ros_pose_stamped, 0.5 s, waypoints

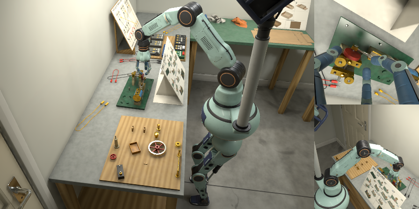R 493 -212 988, -4 12 -99, 4 99 12, 49, tips 0 -61 147, 16 9 147, -15 9 148. Base. Camera 266 1120 1853, 8 -76 -65, -99 -12 3
pose: {position: {x: 0.4934, y: -0.2115, z: 0.9880}, orientation: {x: -0.021, y: -0.998, z: -0.062, w: 0.023}}
gripper: {position: 0.0487}
thumb: {thumb_x: 0.0000, thumb_y: -0.0613, thumb_z: 0.1468}
index: {index_x: 0.0155, index_y: 0.0093, index_z: 0.1469}
middle: {middle_x: -0.0153, middle_y: 0.0088, middle_z: 0.1476}
base: {forward: 0.0000, left: 0.0000, turn_left: 0.000}

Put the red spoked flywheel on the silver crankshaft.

pose: {position: {x: 0.4935, y: -0.2115, z: 0.9879}, orientation: {x: -0.021, y: -0.998, z: -0.062, w: 0.019}}
gripper: {position: 0.0681}
thumb: {thumb_x: 0.0000, thumb_y: -0.0684, thumb_z: 0.1467}
index: {index_x: 0.0264, index_y: 0.0150, index_z: 0.1509}
middle: {middle_x: -0.0249, middle_y: 0.0145, middle_z: 0.1515}
base: {forward: -0.0005, left: 0.0000, turn_left: 0.000}
